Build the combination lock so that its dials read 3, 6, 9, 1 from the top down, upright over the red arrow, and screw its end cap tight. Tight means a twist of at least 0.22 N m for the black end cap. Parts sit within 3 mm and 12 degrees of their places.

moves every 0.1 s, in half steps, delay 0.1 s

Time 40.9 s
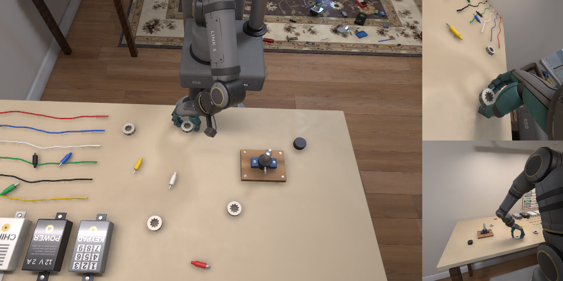C562 R485669351500600500407500537036t513514605i520564606m505561605e500571401

Rt500504500i500494500m500495500
Rt500502500i500494500m500499500
Ri500498500m500499500
R498498499t500506499i500497499m500497499
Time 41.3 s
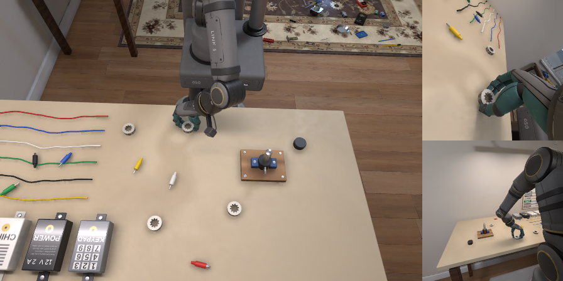C562 R485669351500600500407500537030t513515605i520558606m505558606e500571401

R498484499501498498500t501511498i499496499m500494498
R498466499501496498500m500495498
R501450498500484500500i499494499m500494498
R503444497500472500500t500510498
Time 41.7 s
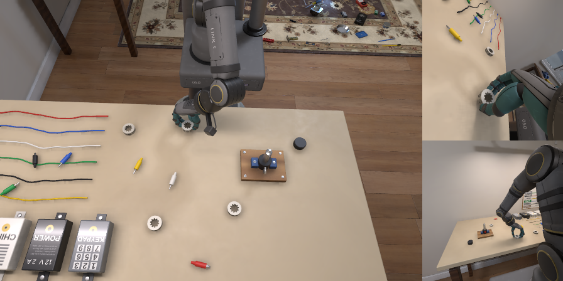C562 R485665350500600500407500535028t513517605i520558606m505557605e500569405

R506440494500460500500
R510438491500456500500t501511498
R514438486500456500500t501513497i500494498m500494498
R519442481500456500500t501514497i499493498m500493498
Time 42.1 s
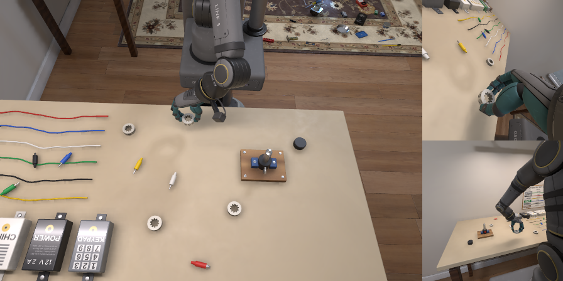C562 R487656350500600500401500515028t513517605i520558606m505557605e502566413

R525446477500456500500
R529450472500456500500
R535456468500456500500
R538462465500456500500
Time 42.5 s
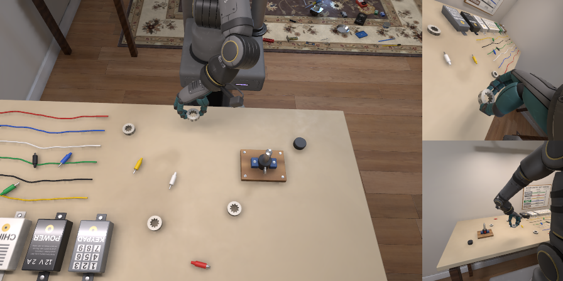C562 R492645345500600500401500484028t513517604i520558605m505557606e503564422

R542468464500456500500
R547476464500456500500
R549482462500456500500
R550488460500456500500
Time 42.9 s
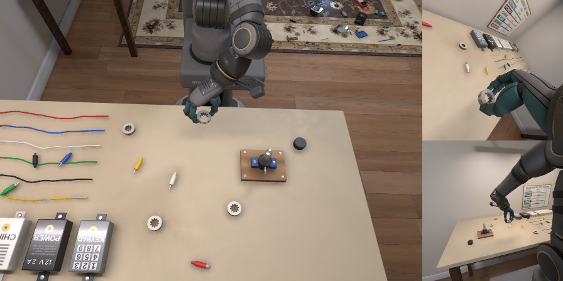C562 R500639339500600500409500458028t513517604i520558605m505557606e504564423

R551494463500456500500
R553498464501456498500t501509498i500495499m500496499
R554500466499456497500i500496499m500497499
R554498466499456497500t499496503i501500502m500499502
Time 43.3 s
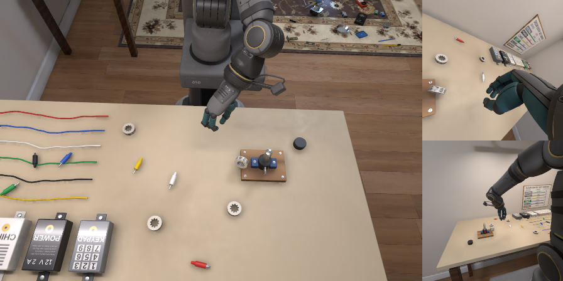C562 R509638332500600501425500434007t514531602i519550604m505549603e504565421

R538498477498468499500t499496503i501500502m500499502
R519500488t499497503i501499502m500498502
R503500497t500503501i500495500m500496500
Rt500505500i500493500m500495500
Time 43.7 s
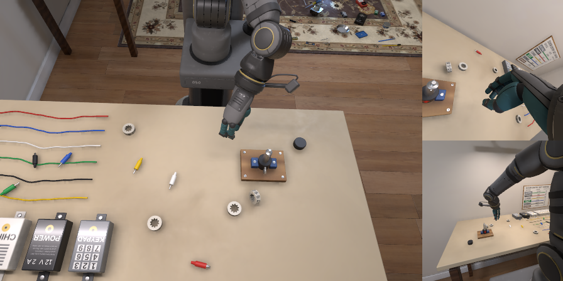C562 R516638328500600500437500422009t513527605i520550606m505548605e504565420

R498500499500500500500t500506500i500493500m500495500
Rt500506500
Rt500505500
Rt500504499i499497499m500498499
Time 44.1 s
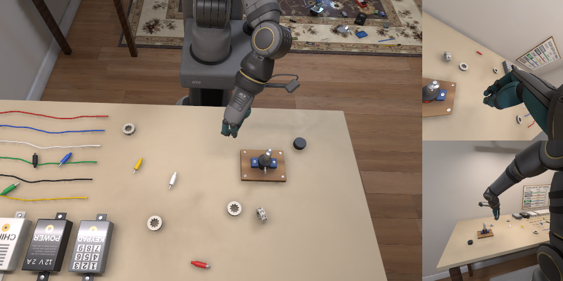C562 R516638328500600500437500422000t513533605i520542606m505543605e504565420

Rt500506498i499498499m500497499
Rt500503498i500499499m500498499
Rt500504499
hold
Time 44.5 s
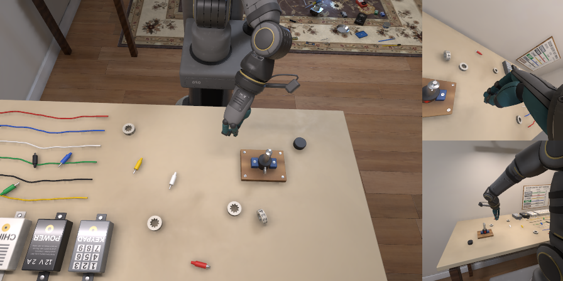C562 R516638328500600500437500422000t512534605i519540605m506542605e504565420

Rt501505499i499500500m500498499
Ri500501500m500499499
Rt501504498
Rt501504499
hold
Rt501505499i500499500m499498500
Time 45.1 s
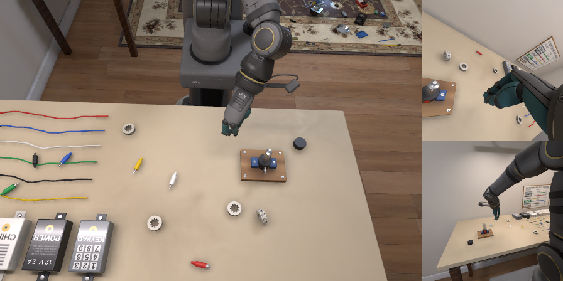C562 R516638328500600500437500422000t512534605i519540605m506542605e504565420

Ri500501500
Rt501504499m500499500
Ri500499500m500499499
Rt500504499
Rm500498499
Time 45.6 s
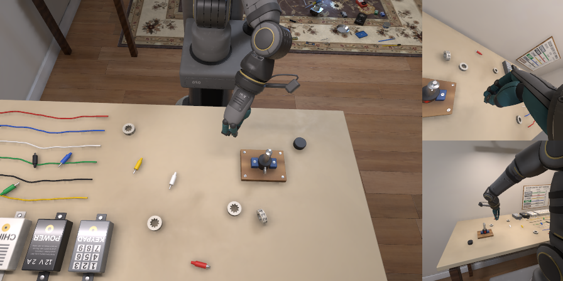C562 R516638328500600500437500422000t513535605i520542605m505542605e504565420

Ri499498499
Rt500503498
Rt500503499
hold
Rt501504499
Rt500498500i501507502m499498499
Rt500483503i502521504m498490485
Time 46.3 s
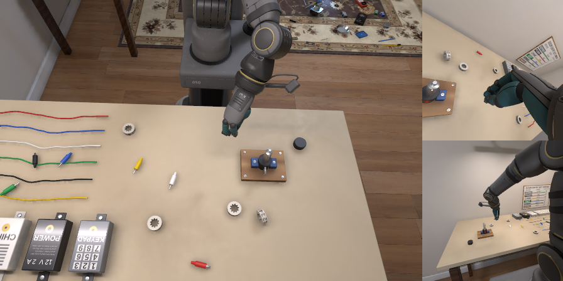C562 R516638328500600500437500422000t513535605i520542605m506542605e504565420

Rt499473502i496538501m499490470
Rt498461498i494538498m499496462
Rt500469496i493527496m501503474
Rt501478496i495515496
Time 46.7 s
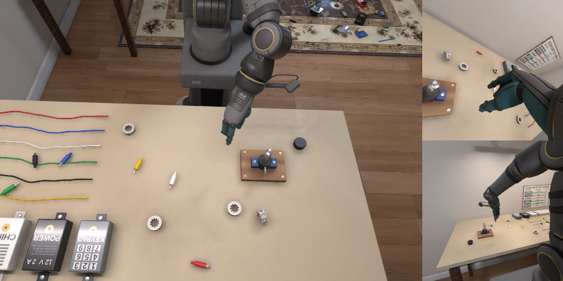C562 R516638328500600500437500422038t512505607i517579607m504532571e504565420

Ri497506498
Rm501501497
Rm500501497
hold
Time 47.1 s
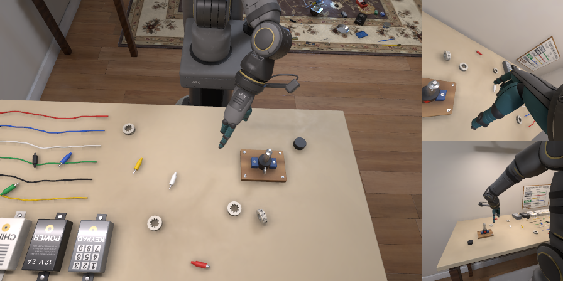C562 R516638328500600500437500422060t513490603i513588604m505536564e504565420

R499500497t500508501i500497501m500501499
R501502492499494496500t500513501i500492501
R503504484499488491500t500515501i500489501
R505506474499480485500t500506500i500488500
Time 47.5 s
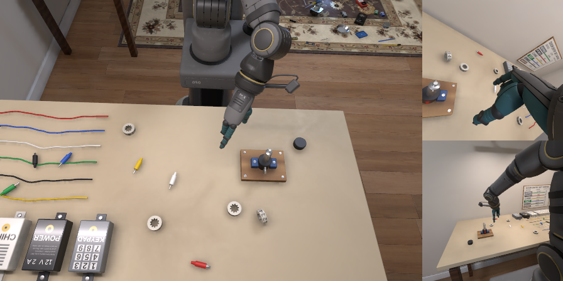C562 R516639327502600500440501420045t513501604i513581605m505537562e504565420

R508508467498474480500t500505500i500495500
R508508460497470478500i500495500
R509510457496466475500t500507500i500496500m500500499
R510510455494466475500t500501500i500498500m500499500
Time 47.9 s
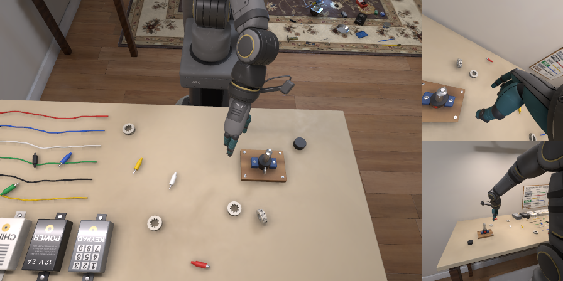C562 R519640321515599500455507411036t513506604i513573605m505537562e503565417

R508510454494466475500t500505500i500496500m500500499
R508510454494466475500t500498500i500501500m500500501
R509512452496466475500
R510512453496466475500
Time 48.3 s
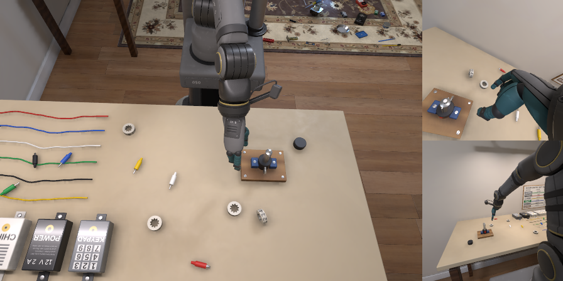C562 R521642313529596502477510403035t513507605i513572605m505537563e499567410

R510512453497464473500
R510512453495464473500
R510510453495464473500
R512510453495466473500
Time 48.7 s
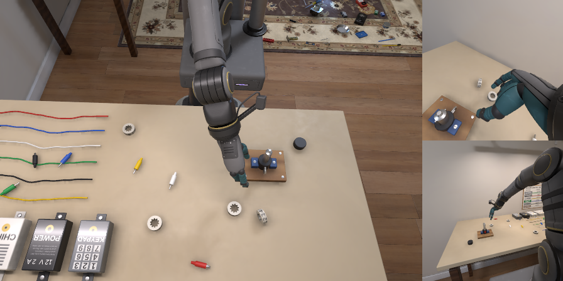C562 R523644304543590508500509400036t513506604i513573605m505537563e490573399

R512512453497466473500
R512514453497466473500
R512518453494464475500
R512522455494466475500
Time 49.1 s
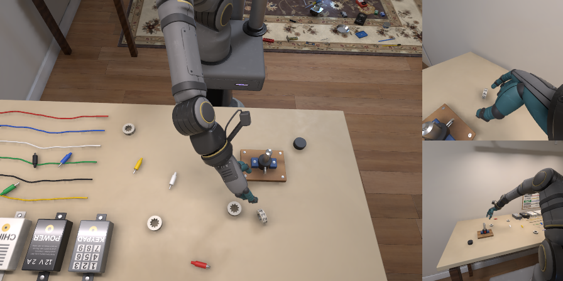C562 R526647296554582517523505403036t513506604i513573605m505537563e480585387

R510530455496470475500
R512546447500480477500
R516562444503490480500
R514562454505498485500
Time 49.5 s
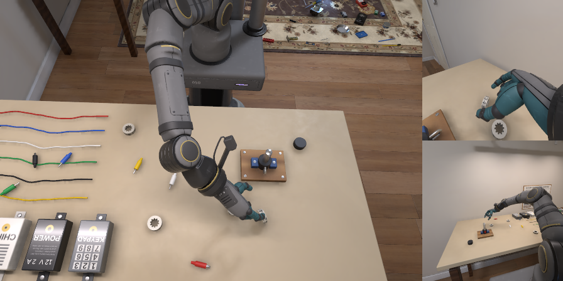C562 R528654287562574525538500407036t513506604i513573605m505537563e478603374

R509548469503502491500
R503524484
R502510494
hold
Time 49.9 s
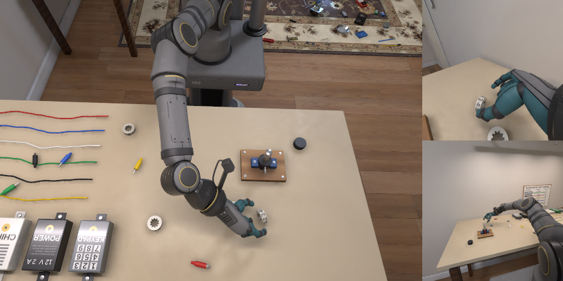C562 R530660283565571526537500407036t513506604i513573605m505537563e481611370

hold
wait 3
R497496501
hold
hold
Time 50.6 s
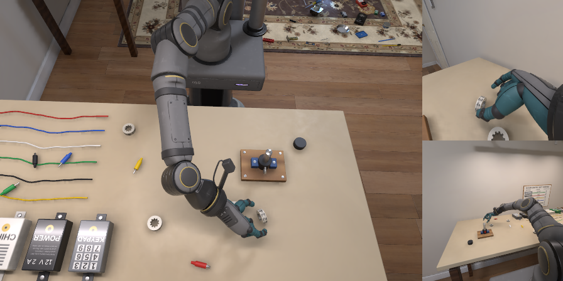C562 R530660283565571526537500407036t513506604i513573605m505537563e480611370

hold
R504508501
R509518505
R514526507
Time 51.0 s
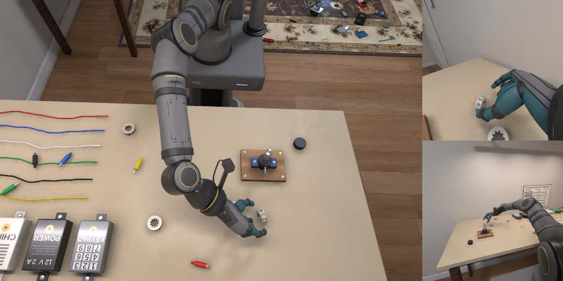C562 R530661283565571526537500407036t513506604i513573605m505537563e480611370

R514528509
R514526509
R510522508
R507514505
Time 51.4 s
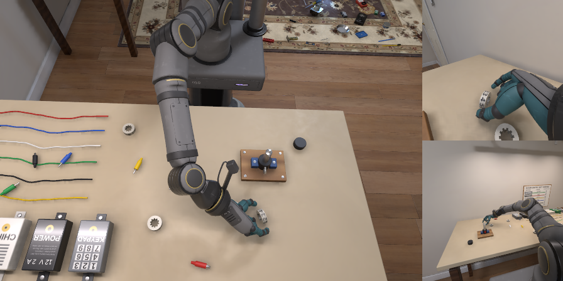C562 R533666285565571526537500407036t513506604i513573605m505537563e480612370

hold
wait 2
Rt500503500i500497500
Rt500505500i500495500
Ri500495500
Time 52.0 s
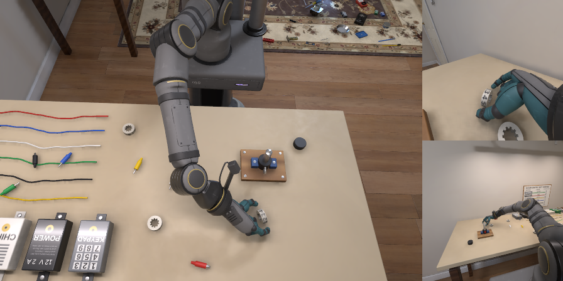C562 R533667285565571526537500407033t513508605i513571605m505537563e480612370

Rt499504500i499495500
Rt499504500i499495500
Ri500495500
Rt500504500i500495500
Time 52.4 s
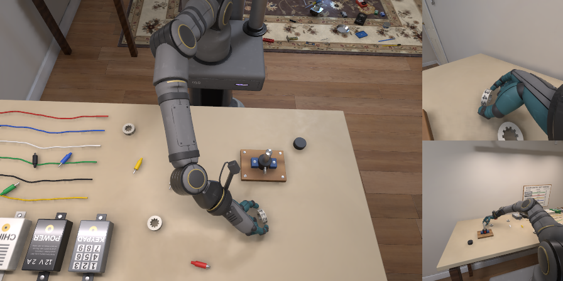C562 R533667285565571526537500407027t513512605i512566605m505537563e480612370

Rt500504500i500495500
Rt500504500i500495500
Rt500504500i500495500
Rt500504500i500499500
Ri500496499m500500499
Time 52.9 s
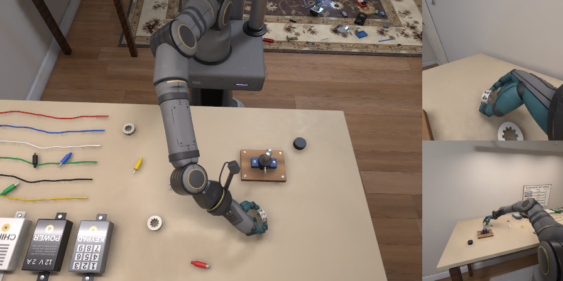C562 R533667285565571526537500407020t513516605i513561606m505537563e480612370

Rt500507498i501492498m500500497
Rt501510498i502488498
R500498500m500500497
R500492500499500504500t501511498i501488498m500500497
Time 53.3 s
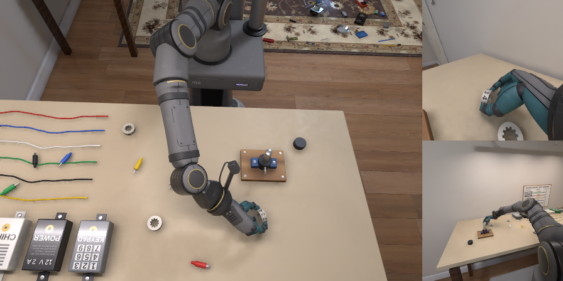C562 R533667285565571526537500407018t513517604i513559605m505537560e480612370

R502484501496500511500t501513498i501488497
R506472502490500522500i501488497m500500497
R512468502487500529500
R518470504487500536500t501514497i501487497m500500497
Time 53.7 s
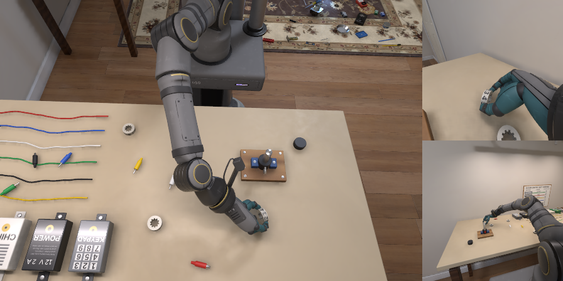C562 R534663285557579522537500407018t513517605i513559606m505537557e482605372

R522482504488502540500
R524490504485502541500m500500498
R524494504485502541500
R522496504485502541500t501513497m500501498
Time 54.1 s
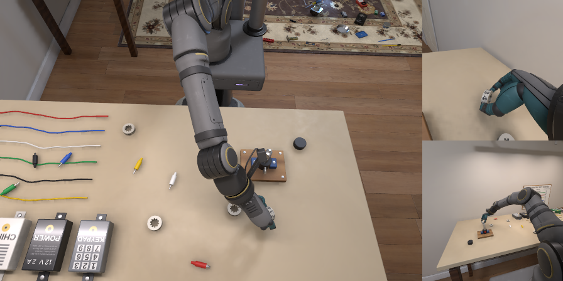C562 R537662285538591516536501407018t513517605i512559606m505537555e488598374

R525498502485502541500
R525498502485504541500
R526498505485502541500
R524498504485502541500
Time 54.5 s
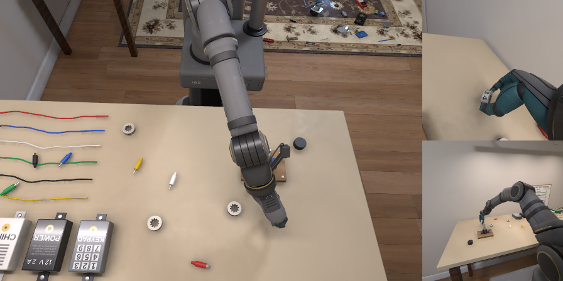C562 R542662286511599505534501406018t513517604i512559606m505538553e503590378

R524500504485502541500
R525500502485504541500
R525502502485504541500
R525502502485504541500
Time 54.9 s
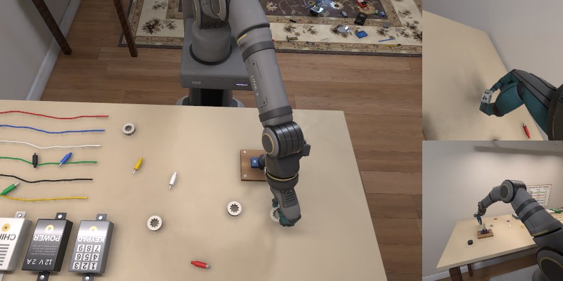C562 R545662286485599497532502405018t513517604i512559606m505538553e517588381

R525502502485504541500
R527502503485502541500
R524504504487502544500
R524506504487502544500
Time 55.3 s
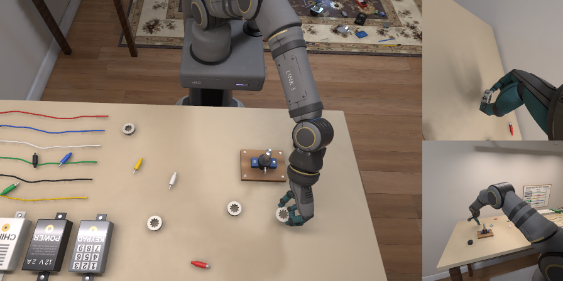C562 R549663286461591489530501405018t513517604i512559606m505538553e531592385

R522508504485504541500
R523512502486502540500
R518518502487502536500
R514522503490500528500
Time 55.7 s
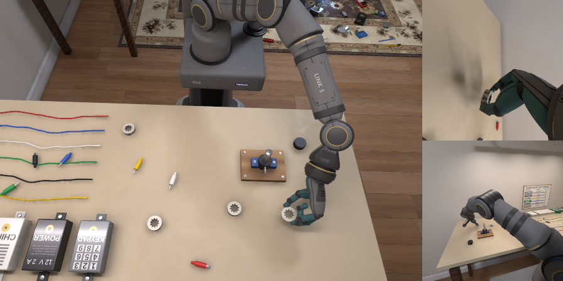C562 R552664286441579483528501404018t513517604i512559606m505538553e539597386

R506522502493500521500
R502514501
R500506500498500506500t500513497
hold
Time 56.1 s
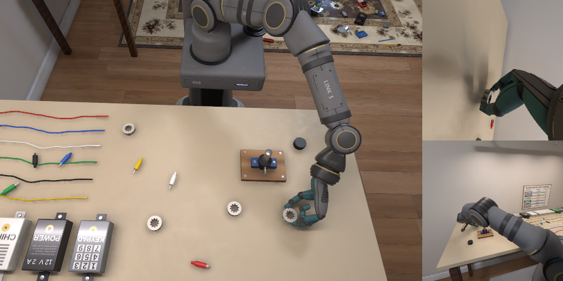C562 R554667286432571480528500404018t513517604i512559606m505538553e545604387

hold
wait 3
R496500499
hold
hold
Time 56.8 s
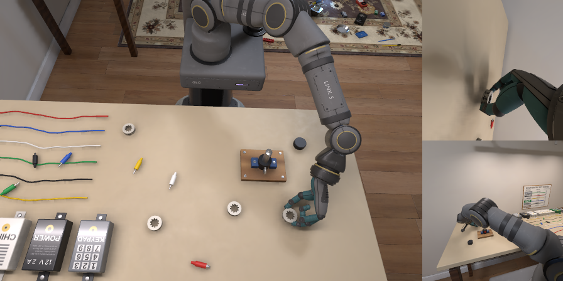C562 R553667286432570480528500404018t513517604i512559606m505538553e545604387

hold
R497504501
R497510501
R497512501
R498508499
